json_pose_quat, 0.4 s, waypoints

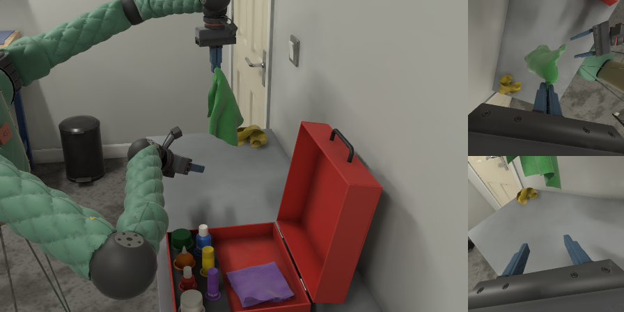R 641 12 109, 62 60 -50, 69 -72 0, 69. L 735 129 366, 0 0 -100, -98 -19 0, 2. Base. Camera 532 -1376 831, 15 88 -45, 99 -17 1
{"right": {"position": [0.641, 0.012, 0.109], "rotation": [0.188, -0.804, -0.324, -0.463], "gripper": 0.069}, "left": {"position": [0.735, 0.129, 0.366], "rotation": [0.001, 0.770, -0.638, 0.000], "gripper": 0.002}, "base": [0.000, 0.000, 0.000]}

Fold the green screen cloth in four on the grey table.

{"right": {"rotation": [0.187, -0.804, -0.324, -0.462]}, "left": {"position": [0.729, 0.117, 0.391], "rotation": [0.001, 0.768, -0.640, 0.000], "gripper": 0.003}}
